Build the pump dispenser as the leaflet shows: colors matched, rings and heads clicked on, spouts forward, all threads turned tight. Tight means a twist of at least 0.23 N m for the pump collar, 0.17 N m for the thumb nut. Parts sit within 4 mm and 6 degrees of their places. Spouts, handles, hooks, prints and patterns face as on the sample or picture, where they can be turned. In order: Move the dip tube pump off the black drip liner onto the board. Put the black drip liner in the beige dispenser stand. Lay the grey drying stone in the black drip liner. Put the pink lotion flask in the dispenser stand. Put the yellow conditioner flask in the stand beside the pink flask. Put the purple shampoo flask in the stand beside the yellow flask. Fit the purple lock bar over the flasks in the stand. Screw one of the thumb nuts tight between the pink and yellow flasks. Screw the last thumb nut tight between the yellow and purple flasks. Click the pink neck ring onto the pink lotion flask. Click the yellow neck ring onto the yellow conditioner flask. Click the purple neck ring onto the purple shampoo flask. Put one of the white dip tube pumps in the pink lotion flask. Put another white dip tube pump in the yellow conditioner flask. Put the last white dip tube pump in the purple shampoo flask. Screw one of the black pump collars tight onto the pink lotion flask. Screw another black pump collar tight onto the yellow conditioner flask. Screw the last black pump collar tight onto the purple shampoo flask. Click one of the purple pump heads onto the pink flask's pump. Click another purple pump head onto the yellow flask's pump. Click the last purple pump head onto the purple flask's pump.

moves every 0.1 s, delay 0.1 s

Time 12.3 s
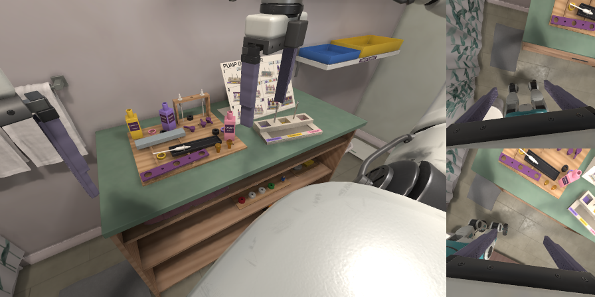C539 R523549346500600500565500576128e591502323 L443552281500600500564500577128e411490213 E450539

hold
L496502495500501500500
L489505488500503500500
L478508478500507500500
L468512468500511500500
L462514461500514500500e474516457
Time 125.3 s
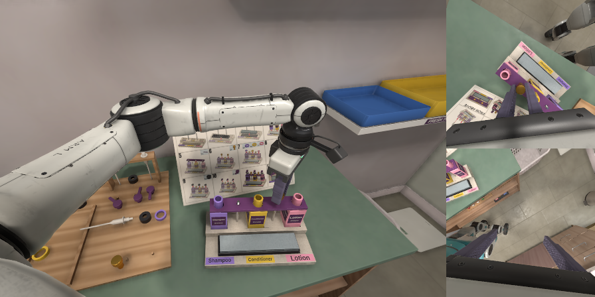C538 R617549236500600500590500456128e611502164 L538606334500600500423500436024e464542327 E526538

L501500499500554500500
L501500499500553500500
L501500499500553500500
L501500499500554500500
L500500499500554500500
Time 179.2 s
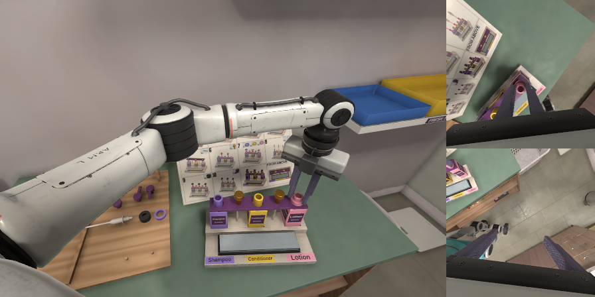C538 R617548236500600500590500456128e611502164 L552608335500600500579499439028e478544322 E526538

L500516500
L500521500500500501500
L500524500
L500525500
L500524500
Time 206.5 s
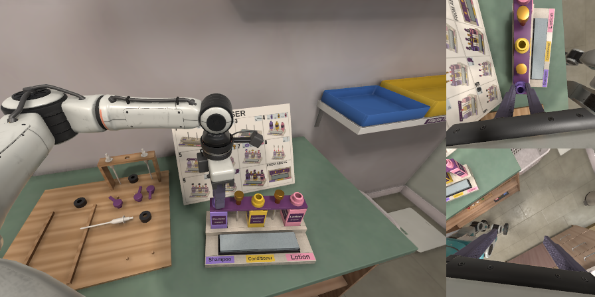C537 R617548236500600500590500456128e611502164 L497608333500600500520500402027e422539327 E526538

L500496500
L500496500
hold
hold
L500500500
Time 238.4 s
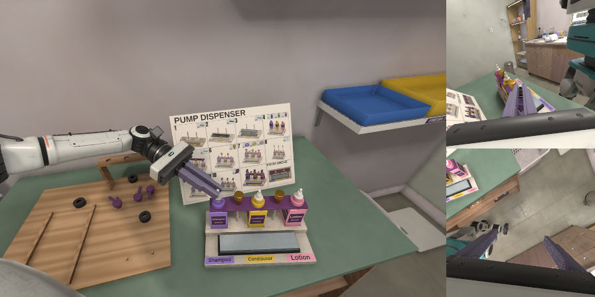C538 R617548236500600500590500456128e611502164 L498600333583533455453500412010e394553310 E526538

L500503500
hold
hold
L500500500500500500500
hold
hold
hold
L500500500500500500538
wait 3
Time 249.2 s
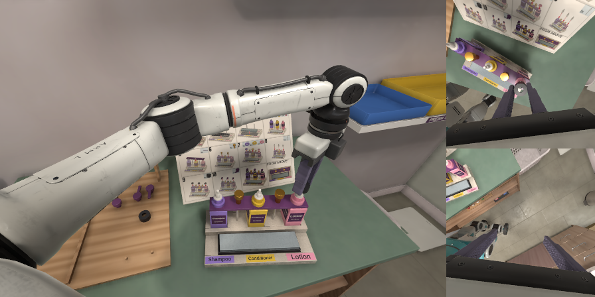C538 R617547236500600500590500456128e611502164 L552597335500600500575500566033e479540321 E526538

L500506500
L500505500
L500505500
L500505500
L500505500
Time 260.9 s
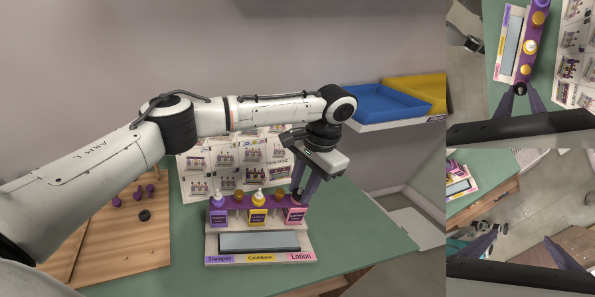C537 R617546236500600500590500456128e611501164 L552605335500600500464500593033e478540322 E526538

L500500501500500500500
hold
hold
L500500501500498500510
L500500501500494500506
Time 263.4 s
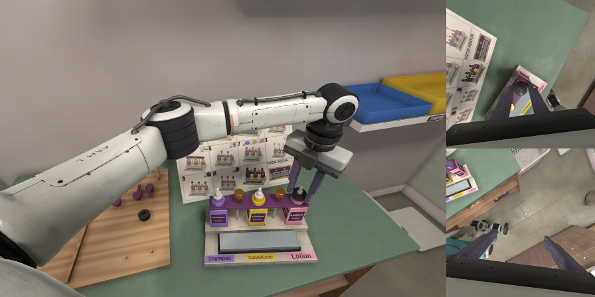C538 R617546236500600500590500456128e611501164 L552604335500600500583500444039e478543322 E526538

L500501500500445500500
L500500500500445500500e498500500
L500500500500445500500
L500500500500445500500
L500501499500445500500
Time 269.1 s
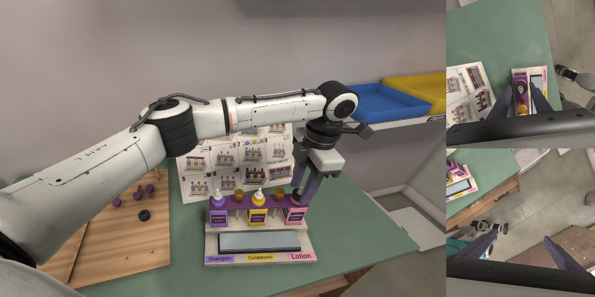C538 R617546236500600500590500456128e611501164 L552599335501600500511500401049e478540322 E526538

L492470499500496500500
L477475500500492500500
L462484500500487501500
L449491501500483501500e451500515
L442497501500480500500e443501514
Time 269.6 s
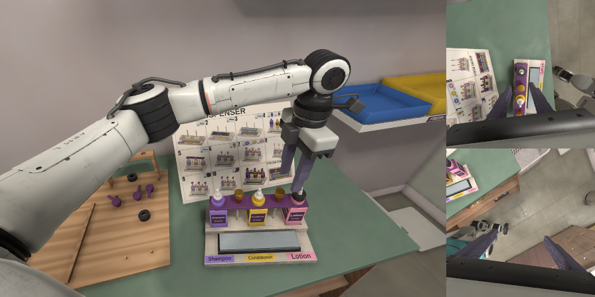C538 R617546236500600500590500456128e611501164 L537588335501600501529501404049e463536327 E526538

L438500501499477500500
L438501501499475500500
L438504502499473501500
L438504502499472501500
L438505502499472501500
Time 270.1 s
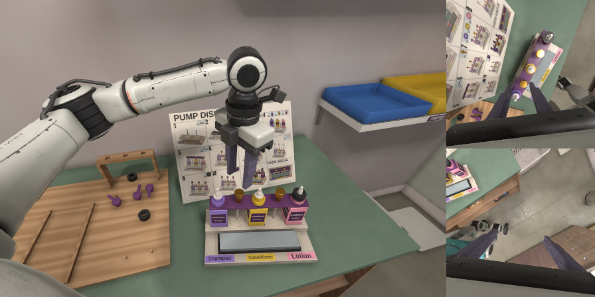C538 R617546236500600500590500456128e611501164 L500589336501600502573501431049e430539329 E526538

L438505502499472500500e443500484
L438507502499471500500
L439508503499471501500
L440510503499472501500
L441512503499473501500
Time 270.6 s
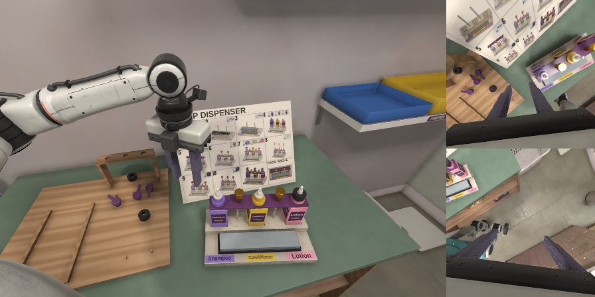C538 R617546236500600500590500456128e611501164 L470593338500600501596500473049e400540316 E526538

L442516503500473500500
L443522503500474500500
L449531503500476501500
L458539503500478501500
L471547503500480500500
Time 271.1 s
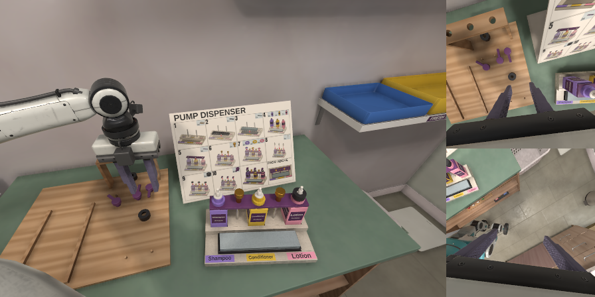C538 R617546236500600500590500456128e611501164 L441610339500600501597500524049e380540297 E526538

L482549502500483500500
L492541501500488500500
L497529501500492500500
L500516500
L500505500
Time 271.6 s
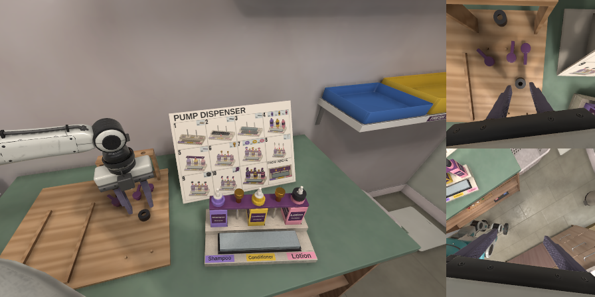C538 R617546236500600500590500456128e611501164 L437626340500600500592500540049e379541296 E526538

hold
hold
L500505500e502495502
L500512500
L500517501
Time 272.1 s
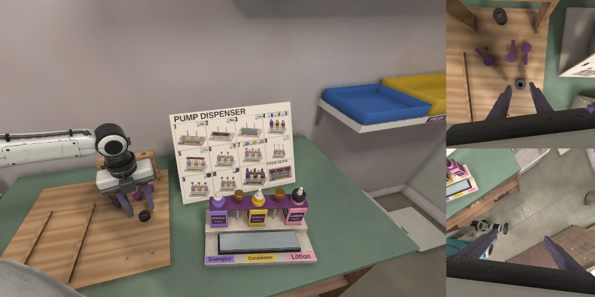C537 R617548236500600500590500456128e611502164 L437631340500600500592500540049e380542296 E526538

L500519500
L499517500
L499513500
L500507500
hold
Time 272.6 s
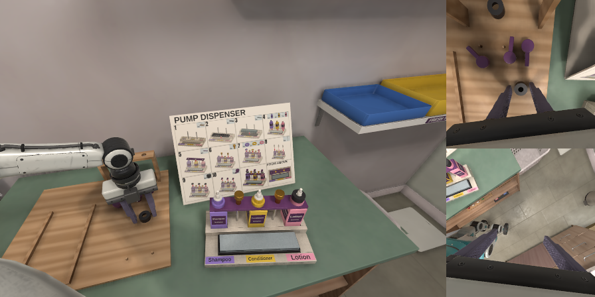C538 R617548236500600500590500456128e611502164 L437639340500600500592500540049e381544298 E526538

hold
hold
L500499500500500500470
hold
hold
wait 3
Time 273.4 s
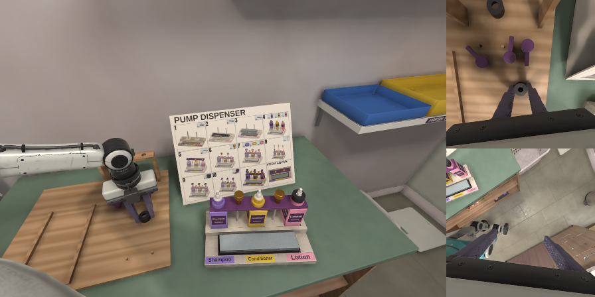C538 R617548236500600500590500456128e611502164 L437638340500600500592500540033e381544298 E526538

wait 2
L501490500
L503479501500499500500
L511468501
L521462501500499500500
L533460498500498500500
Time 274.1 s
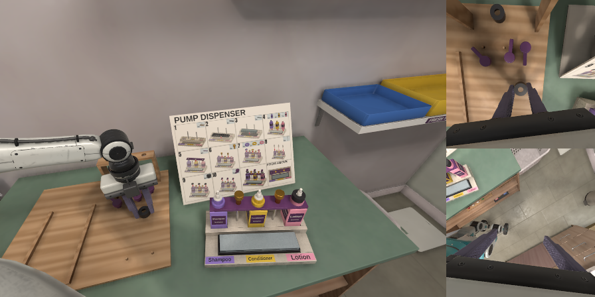C538 R617548236500600500590500456128e611502164 L440628340500600501591500541033e381543298 E526538

L542460494
L546461491500498500500
L547463490500497500500e528500529
L548465489499497500500
L549467489499498500500
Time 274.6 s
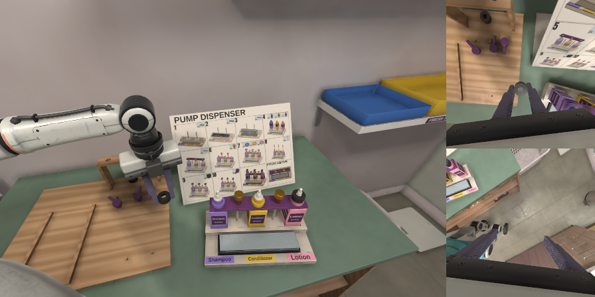C538 R617548236500600500590500456128e611502164 L463607336500600501589500545033e395544313 E526538

L550470490500498500500
L552471492500497500500
L555475493500497499500e553490525
Re500500500 L557480495500498499500e552482520
L558486497500498499500e554482516
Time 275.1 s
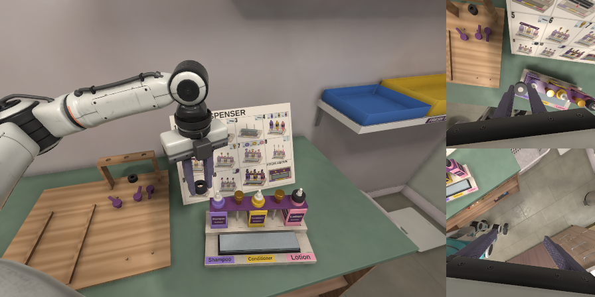C538 R617548236500600500590500456128e611502164 L492591332499600500587500549033e422539327 E526538

L558493500500498499500
L556503504500498499500
L550510507501498499500
L536515507
L521516506
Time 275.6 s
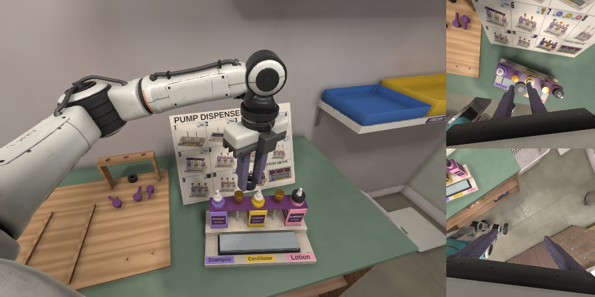C538 R617548236500600500590500456128e611502164 L522592333499600500585501553033e449538330 E526538

L509511504
hold
hold
hold
L499501501
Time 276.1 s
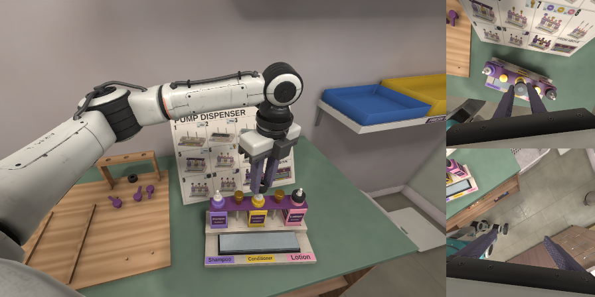C538 R617548236500600500590500456128e611502164 L524595334500600501585500552033e451539330 E526538

L499503501
L500504500499499500500
L500505500
L500505500500500500500
L500506500
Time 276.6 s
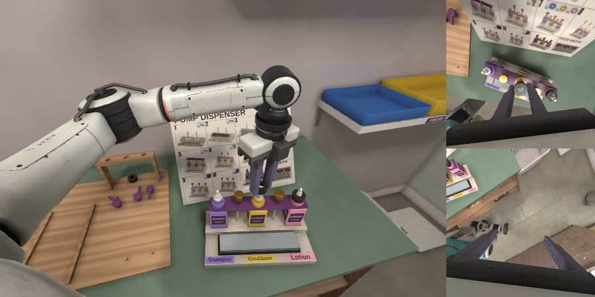C538 R617548236500600500590500456128e611502164 L524597334500600500585500553033e450541330 E526538

L500506499
L500505500
L500505500
L500505500
L500505500
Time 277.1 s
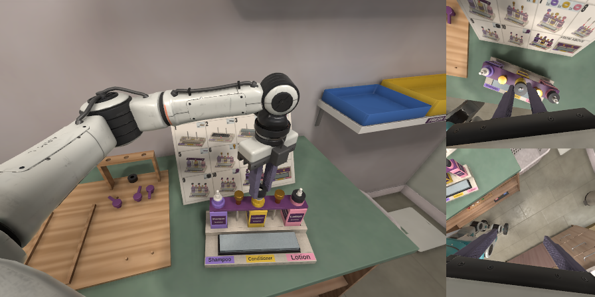C538 R617548236500600500590500456128e611502164 L524600334500600500585500553033e450542329 E526538

L500505500
L500505500
L500505500
L500506500
L500506500
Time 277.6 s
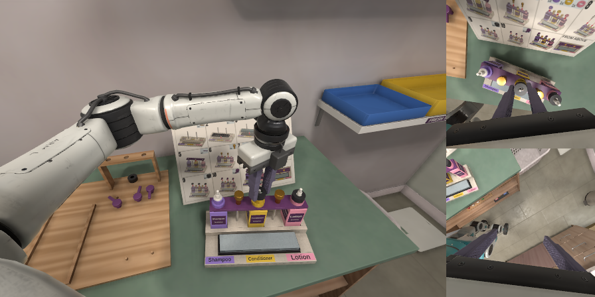C538 R617548236500600500590500456128e611502164 L524603334500600500585500553033e450544329 E526538

L500505500
L500505500
L500504500
hold
hold
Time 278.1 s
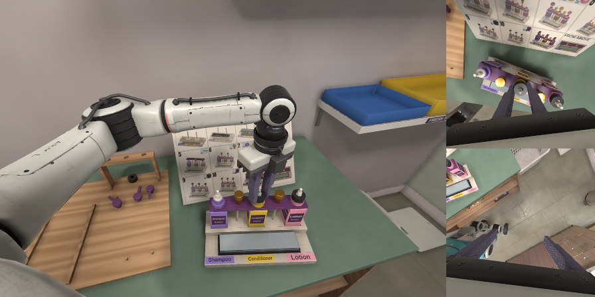C538 R617548236500600500590500456128e611502164 L524605334500600500585500553033e450545329 E526538

hold
L500499500500512500500e500497500
L500499500500525500500
L500500500500538500500
L500500500500548500500
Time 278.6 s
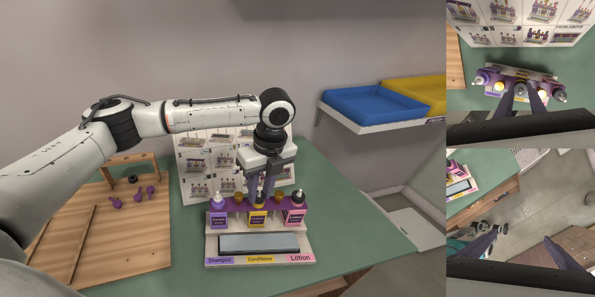C538 R617549236500600500590500456128e612503164 L524606334500600500599500512033e450545329 E526538

L500500500500552500500e501494501
L500500500500553501500
L500500500500554501500
L500500500500554501500
L500500500500553501500
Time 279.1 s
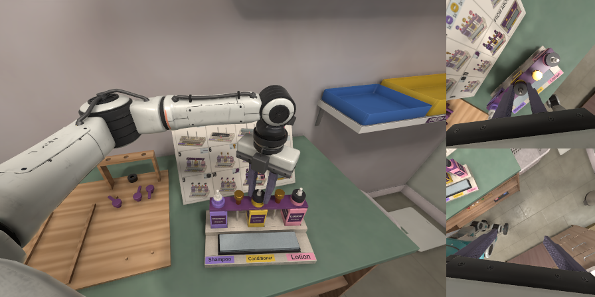C538 R617547236500600500590500456128e611502164 L524605334500600500571500430033e450543329 E526538

L500500500500551501500e500496500
L500499500500539501500
L500499500501526501500
L500499500501519501500
L500499501500517501500
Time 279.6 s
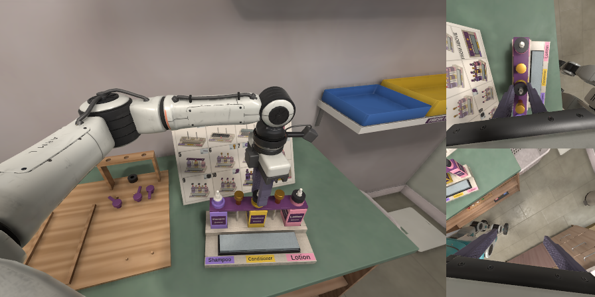C538 R617548236500600500590500456128e611502164 L524605334500600500513500401033e449542329 E526538

L500499501501517501500
L500499501501520501500
L500499501501533501500
L500500501501546501500
L500500501501552501500e499496500
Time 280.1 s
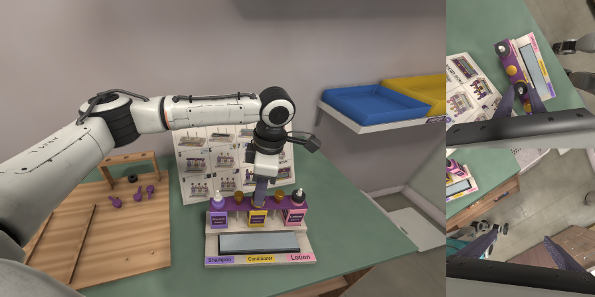C538 R617548236500600500590500456128e611502164 L524606334500600500451500413033e449543330 E526538

L500500501501553501500
L500500501501554501500
L500500501501551501500
L500499501501539501500
L500499501501526501500
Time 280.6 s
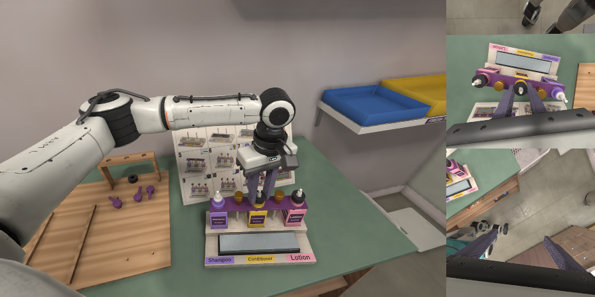C538 R617548236500600500590500456128e611502164 L524606334500600500403500476033e450542330 E526538

L500499501501519501500
L500499501501517501500e498496500
L500499501501517501500
L500499501501518501500
L500499501501518501500
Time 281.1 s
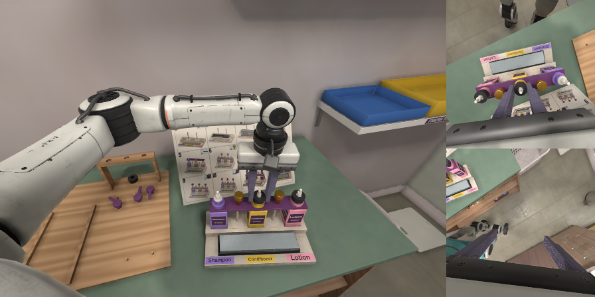C538 R617548236500600500590500456128e611502164 L524606334500600500401500514033e450542330 E526538

L500499501501517501500
L500499501501517501500
L500499501501518501500
L500499501501518501500
L500499501501520501500
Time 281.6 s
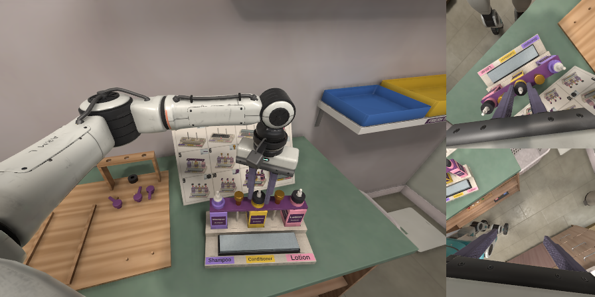C538 R617548236500600500590500456128e611502164 L524606334500600500409500542033e450542330 E526538

L500499501501532501500e499497500
L500500501501543501500
L500499501501537501500
L500499501501525501500
L500499501501519501500
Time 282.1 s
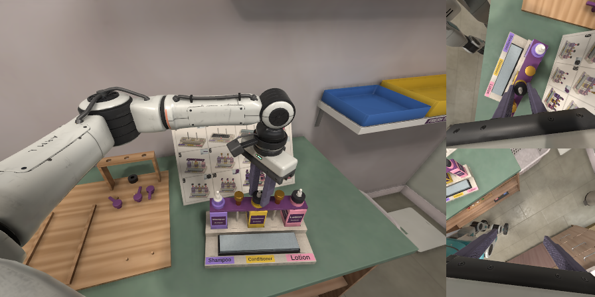C538 R617548236500600500590500456128e612502164 L524606334500600500449500586033e449541330 E526538

L500499501501518501500
L500499501501518501500
L500499501501516501500e499497500
L500499501501510501500
hold
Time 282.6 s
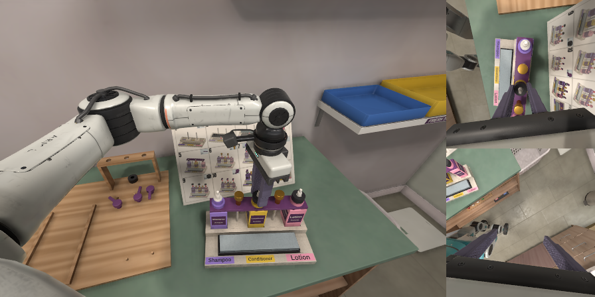C538 R617548236500600500590500456128e611502164 L524606334500600500476500597033e449541330 E526538

hold
L500500500500500501500
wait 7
L500500500500500501510
L500500500500499500506
L500499500501494500500
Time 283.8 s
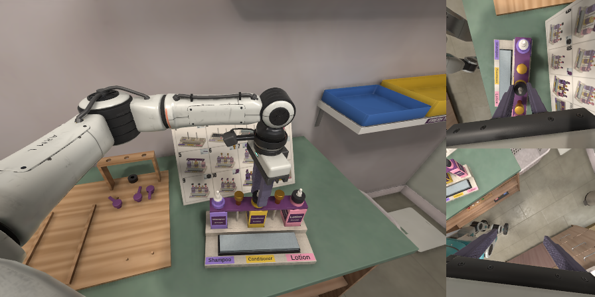C538 R617548236500600500590500456128e611502164 L524606334500600500475500597036e449541330 E526538

L500499501501476500500
L500500500500456500500
L500501500500447500500
L500500500500446500500e500499500
L500500500500445500500
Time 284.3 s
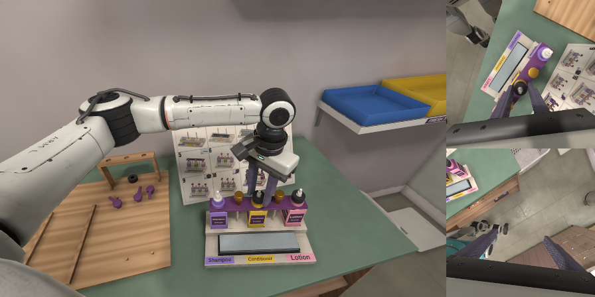C538 R617548236500600500590500456128e611502164 L524606334500600500416500555039e450542330 E526538

L500500500500445500500
L500500499500445499500
L500499500501445499500
L500500500500445500500e500499500
L500500500500445500500
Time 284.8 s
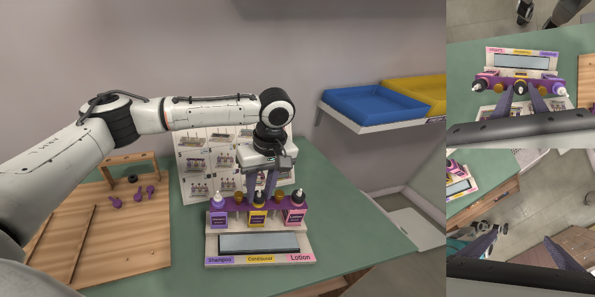C538 R617548236500600500590500456128e611502164 L524606334500600500415500447039e449543330 E526538

L500500500500445500500
L500500500500445500500
L500500500500445500500e501500500
L500500500500445500500
L500500500500445499500
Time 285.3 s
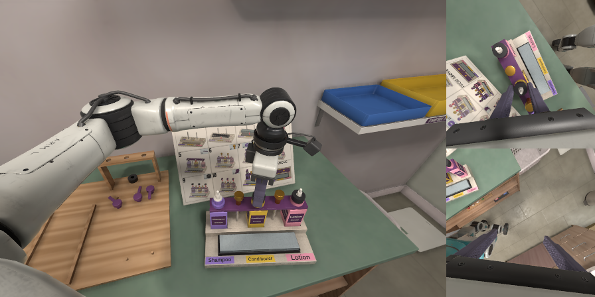C538 R617548236500600500590500456128e611502164 L524606334500600501491501400039e450543329 E526538

L500500500500446499500
L499500500500446500500
L500500500500445500500e501500500
L501500500500445500500
L500500500500445499500
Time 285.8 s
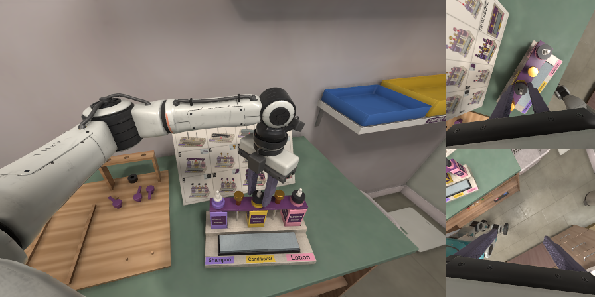C538 R617548236500600500590500456128e611502164 L524606334499600501581501441039e450545329 E526538

L500500500500445499500
L499501500500445500500e500500500
L500500500500445500500
L500499500500445500500
L500500500500445499500
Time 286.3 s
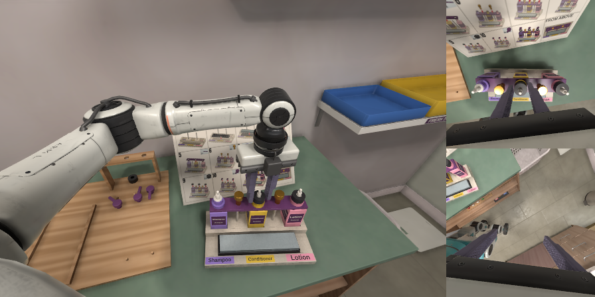C538 R617548236500600500590500456128e611502164 L524606334499600500592500539039e450546329 E526538

L500500500500445499500
L500501500500445500500e501501500
L500500500500449500500
L500499500500468500500
hold
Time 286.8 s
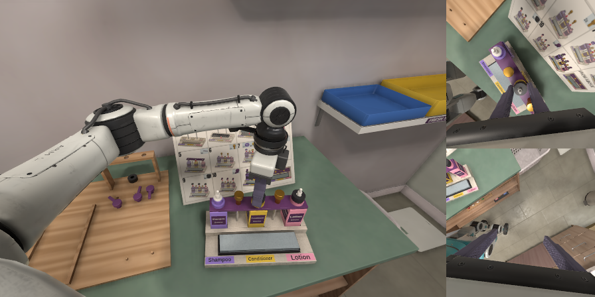C538 R617548236500600500590500456128e611502164 L524606334500600500527500596039e450547329 E526538

hold
hold
L500501500500503500479
L500500500500509500500
L500500500500527500500
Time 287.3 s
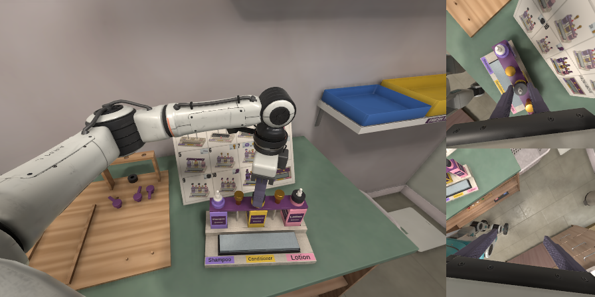C538 R617548236500600500590500456128e611502164 L524606334500600500533500595039e450548329 E526538

L500500500500544500500
L500500500500552500500
L500500500500554500500e499494501
L500500500500555500500
L500500500500555500500
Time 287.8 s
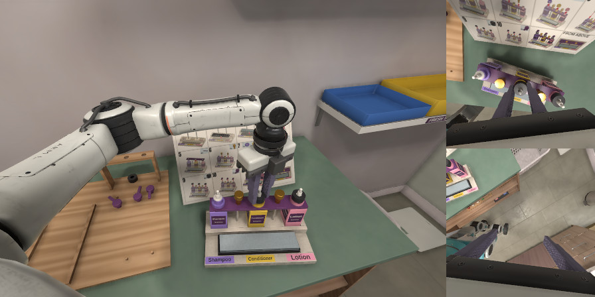C538 R617548236500600500590500456128e611502164 L524605334500600500598500520033e450546329 E526538

L500500500500555501500
L500500500500554501500
L500500500500554501500e500496500
L500500500500555501500
L500500500500555501500
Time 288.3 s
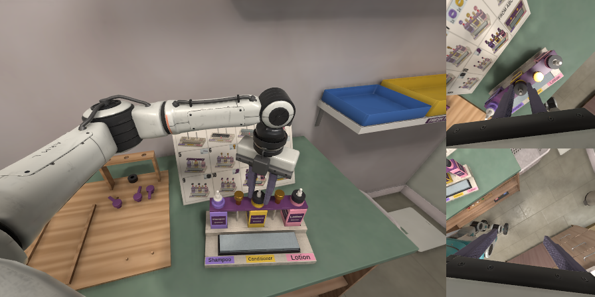C538 R617548236500600500590500456128e611502164 L524606334500600500568500427033e449545329 E526538

L500500500500554501500e501496500
L500500500500554501500
L500500500501555501500
L500500500501555501500
L500500500501554501500e501494501
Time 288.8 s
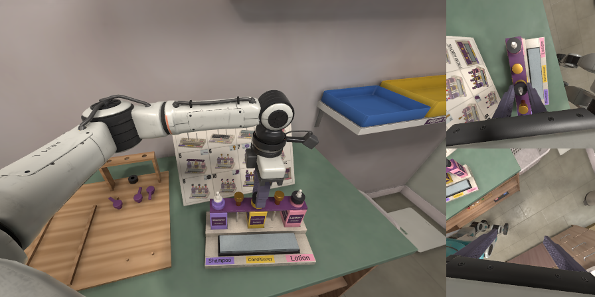C538 R617549236500600500590500456128e612503164 L524607334500600500474500403033e449545329 E526538

L500500501501554501500
L500500501501555501500
L500500501501555501500
L500500501501554501500
L500500501501554500500e499497500
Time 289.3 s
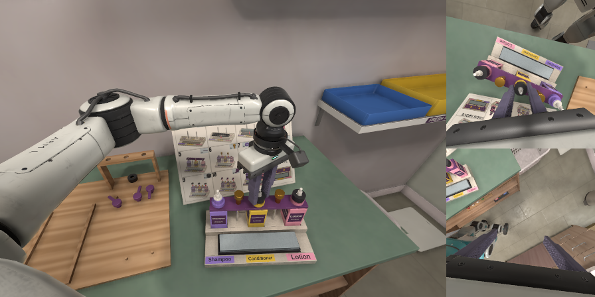C538 R617547236500600500590500456128e611502164 L524606334500600500404500472033e450542330 E526538

L500500501501555500500
L500500501501555500500
L500500501501554500500
L500500501501554500500e499497500
L500500501501555500500
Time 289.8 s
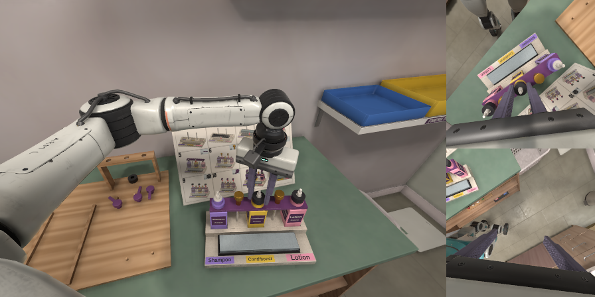C538 R617549236500600500590500456128e612503164 L524607334500600500419500559033e449543329 E526538

L500500501501555500500
L500500501501551500500
L500500501501532500500
hold
hold
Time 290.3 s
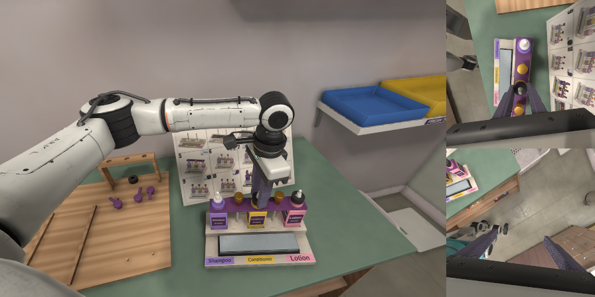C538 R617549236500600500590500456128e612503164 L524608334500600500476500597033e449543330 E526538

hold
L500500500501499500510
L500500500501495500506
L500500500501476500500
L500500501501456500500
L500500500500447500500
